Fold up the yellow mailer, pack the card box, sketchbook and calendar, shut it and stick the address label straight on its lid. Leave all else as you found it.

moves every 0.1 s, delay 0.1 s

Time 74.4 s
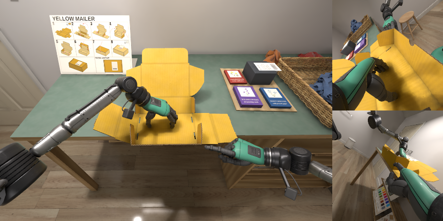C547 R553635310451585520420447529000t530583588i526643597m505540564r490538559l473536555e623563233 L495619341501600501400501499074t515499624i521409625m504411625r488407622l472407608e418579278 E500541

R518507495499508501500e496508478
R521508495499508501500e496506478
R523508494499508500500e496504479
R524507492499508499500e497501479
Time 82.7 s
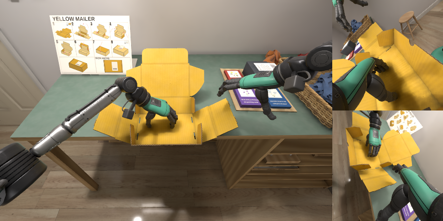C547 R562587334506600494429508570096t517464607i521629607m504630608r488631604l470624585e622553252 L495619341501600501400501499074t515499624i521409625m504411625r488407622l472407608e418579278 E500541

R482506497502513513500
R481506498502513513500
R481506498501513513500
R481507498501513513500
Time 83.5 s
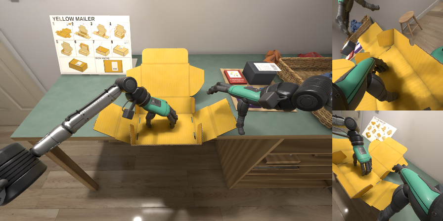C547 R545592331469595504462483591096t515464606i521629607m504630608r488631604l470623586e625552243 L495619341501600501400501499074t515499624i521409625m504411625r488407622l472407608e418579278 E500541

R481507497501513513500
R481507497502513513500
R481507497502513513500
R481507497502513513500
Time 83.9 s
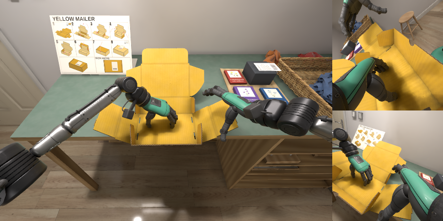C547 R536595330453587514484476596096t515464606i521629607m504630608r488631604l470623586e624557240 L495619341501600501400501499074t515499624i521409625m504411625r488407622l472407608e418579278 E500541

R481508497501513513500
R483511498501513513500
R488520500501510509500e478536482
R493527503501506505500
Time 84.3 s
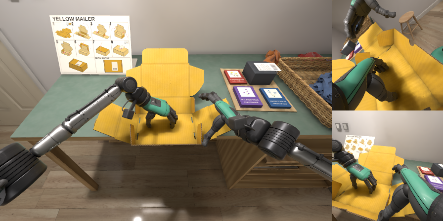C547 R527598328441576526508473596096t515464606i521629607m504630608r488631604l470623586e616574234 L495619341501600501400501499074t515499624i521409625m504411625r488407622l472407608e418579278 E500541

R497524511
R500516519
R501506524
R501500526499501499500
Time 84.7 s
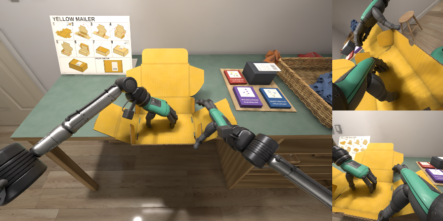C547 R525606332438573530513472595096t517463605i521629607m504630608r488631604l470623586e610582233 L495619341501600501400501499074t514499624i521409625m504411625r488407622l472407608e418579279 E500541

R500492520497501499500t495502502
R500484513494500499500t494502502
R502480512489499500500t495502502
R505482514484499500500t499500500
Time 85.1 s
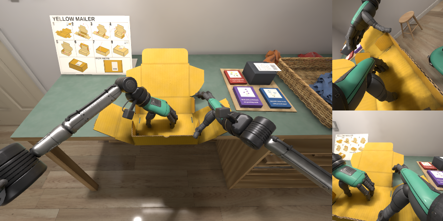C547 R525602339439575525514479597096t515464606i521629607m504630608r488631604l470623586e610580242 L495619341501600501400501499074t515499624i521409625m504411625r488407622l472407608e418579278 E500541

R507488519482498499500t501500500
R507494521484497500500t502499499
R504503515490498500500
R501511509495500500500
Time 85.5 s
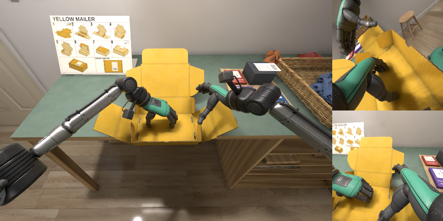C547 R528597346439579505511503599096t514464606i521629607m504630608r488631604l470623586e609575255 L495619341501600501400501499074t515499624i521409625m504411625r488407622l472407608e418579278 E500541

R498515506
R498516505498500500500
R498515505498500500500
R496513505498500500500
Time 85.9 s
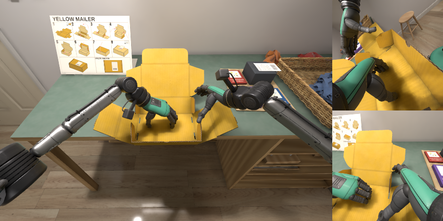C547 R527603348439579500511508599096t515463606i521629607m504630608r488631604l470623586e607577257 L495619341501600501400501499074t515499624i521409625m504411625r488407622l472407608e418579278 E500541

R494509503
R494504501499500500500
hold
hold
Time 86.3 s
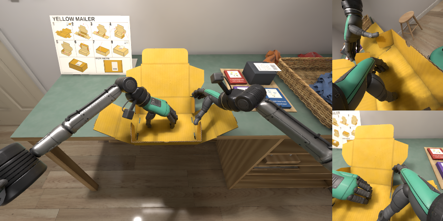C547 R525606349439579498510510599096t515463606i521629607m504630608r488631604l470623586e605578259 L495619341501600501400501499074t515499624i521409625m504411625r488407622l472407608e418579278 E500541

R500501500
R500501494
R500501488
R500501486e509496491
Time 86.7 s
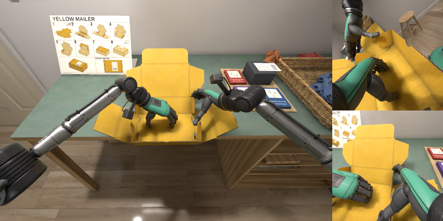C547 R525606348439579498510510599096t515463606i521629607m504630608r488631604l470623586e605578258 L495619341501600501400501499074t515499624i521409625m504411625r488407622l472407608e418579278 E500541

R500500485501500500500i500500501
R500500484
R500501485
R500502485
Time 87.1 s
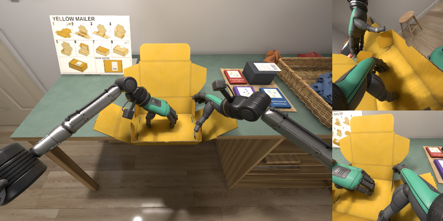C547 R525606341439579500511509599096t515463606i521631606m504630608r488631604l470623586e609577253 L495619341501600501400501499074t515499624i521409625m504411625r488407622l472407608e418579278 E500541

R500502485498500500500i499498502
R499502485497500500500i499497502
R500503487
R500506492503500500500
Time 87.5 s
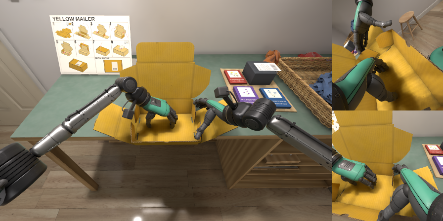C547 R525606334439579499511510599096t515463606i522631607m504630608r488631604l470623586e612576249 L495619341501600501400501499074t515499624i521409625m504411625r488407622l472407608e418579278 E500541

R500509497508500500500i499498501
R500510499511500500500
R500509500511500500500
R499506501507500500500
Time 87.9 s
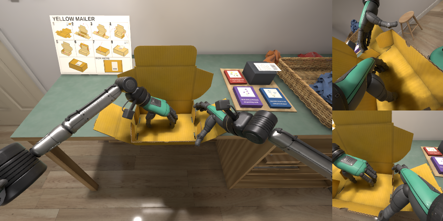C547 R525609332439579507511500599096t515463606i521630607m504630608r488631604l470623586e613576244 L495619341501600501400501499074t515499624i521409625m504411625r488407622l472407608e418579278 E500541

hold
hold
R501501503t499502501i499498501m500499501r500499501l501498502
R501501504t499507507i500493506m500493506r500493506l502493507
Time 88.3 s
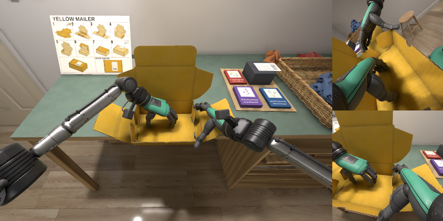C547 R525610332439578512511494599096t516463606i521629607m504630608r488631604l470623586e613577242 L495619341501600501400501499074t515499624i521409625m504411625r488407622l472407608e418579278 E500541

R502500505501501500500t499513510i500489509m500488510r500488510l502489511
R502500506i500489509m500488510r500488510l501489509
R502502506501501499500t498508507i500487509m500488509r500488509l500495504
R501503506501501499500t498499499i500496503m500499500r500495503l500501499
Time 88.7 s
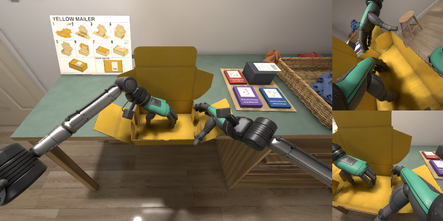C547 R526609333439578513511493599096t518469611i521621615m504620617r488621613l472611597e613577242 L495619341501600501400501499074t514499624i521409625m504411625r488407622l472407608e418579279 E500541

R501503506502501500500t497500499i499500499
R501502506t497502500i499501498
R502502506501501500500t497505503i499498500m500498500r500499501
R502502506t497507505r500497502l500498502
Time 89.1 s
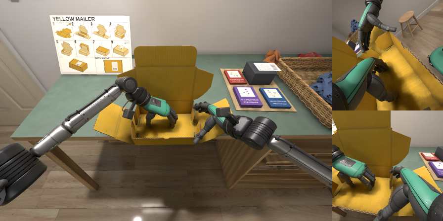C547 R526609334439578515512491599096t518468611i522618616m504619618r488615616l472612597e613577242 L495619341501600501400501499074t514499624i521409625m504411625r488407622l472407608e418579279 E500541

R502502506501501500500t497505503i499497502
R502502506t497504502i499497502m500498502r500497502l500497502
R502501506501500500500t497504502i499497502m500498502r500498502l500497502
R503501506501500500500t497504502i499496502m500497502r500497502l500497502
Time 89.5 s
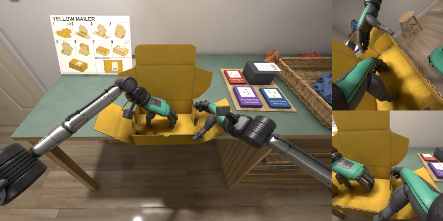C547 R526608336439578516514490599096t518474615i522615618m504615619r488612619l472610598e612578242 L495619341501600501400501499074t514499624i521409625m504411625r488407622l472407608e418579279 E500541

R503501506501501500500t498504502i499496502m500497502r500497501
R502501505t498504502i499496503m500497502r500497501l500497502
R501501504t499505502i499496503m500497502r500497501
Rt499507503i499494503m500496502r500497501l500497502
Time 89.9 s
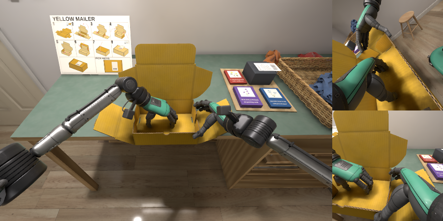C547 R527608337439577518515488598096t516478617i522612620m504612622r488609620l472607601e612578242 L495619341501600501400501499074t514499624i521409625m504411625r488407622l472407608e418579279 E500541

Rt499509503i499493502m500495502r500497501
Rt499510504i499493503m500495502r499497500l500498502
Rt499509503i499495502
Lm501498501
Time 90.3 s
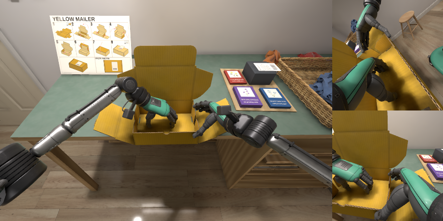C547 R527608337439577518514488598096t516482619i522607623m504606624r488605622l472604602e612578242 L495619342501600501400501499074t514499624i520409625m503411625r488407622l472407608e418579279 E500541

Rt499505501i499498500m500501500 L499506498i501499501m501497501l500499500
Rt499501500i499500500 L499500498t501501501i501497501m501495501r500498500l500498499
Rt499499499i499502499m500502499 L499498499t501504501i500495500m501494501r500496500l500496498
Rt499498499 Lt501505500m500494500r500496500
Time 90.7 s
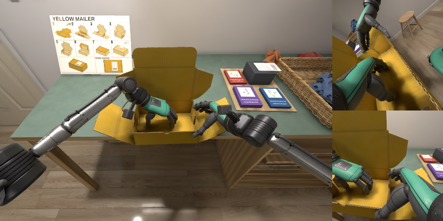C547 R527608337439577518514489598096t516483620i522605624m504606625r487604621l472601604e612578242 L494619341501600501400501499075t514498624i521408626m503410625r488407622l472407608e418579278 E500541

Rt500501500i499498501m500499501r500497500l500499500 Lm500496500r500497500
Rt500505502i499496502m500497502 Li500499500m500498500
Rt500510504i499494503m500496502 Lt500499500m500501500r500501500l499499500
Rt500508503 L499486500t500494500i500506500m500507500r500506500l499506502
